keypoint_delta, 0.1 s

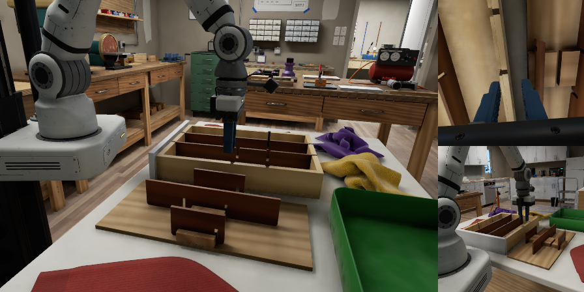R 32 227 616, 1 100 0, -21 0 -98, 27. Camera 345, 1 35 94, 100 -3 0

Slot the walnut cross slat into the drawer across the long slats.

R483505444498501499497500499
